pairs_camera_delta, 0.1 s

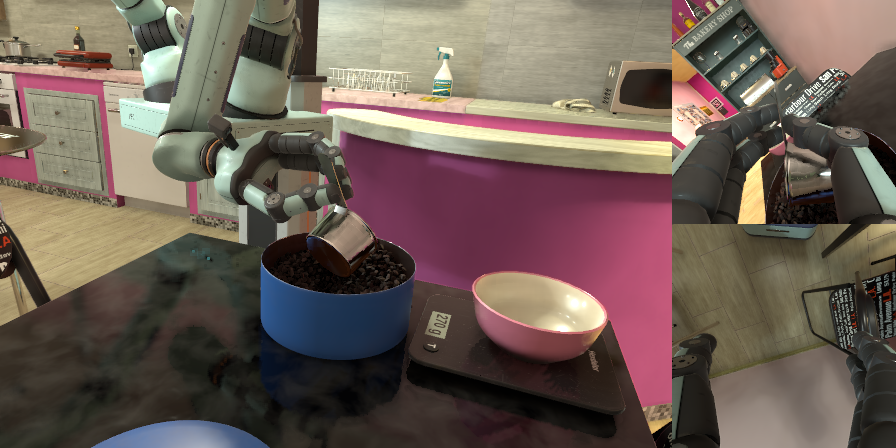R -677 -196 722, -6 94 33, 74 27 -62, 152, tips 0 -92 177, 15 90 178, -15 90 178. L -8 -44 552, 79 25 -56, -53 74 -42, 0, tips 0 8 176, 15 -12 177, -15 -9 178. Camera 1074, 6 -94 -33

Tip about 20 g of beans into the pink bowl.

R: position x=+0 y=+0 z=+0 index index_x=+0 index_y=+0 index_z=+0 middle middle_x=+0 middle_y=+0 middle_z=+0 | L: position x=-12 y=-4 z=-19 rotation rx=-0.6 ry=-0.2 rz=+0.4 thumb thumb_x=+0 thumb_y=-27 thumb_z=-16 index index_x=+0 index_y=+26 index_z=-14 middle middle_x=+0 middle_y=+22 middle_z=-11
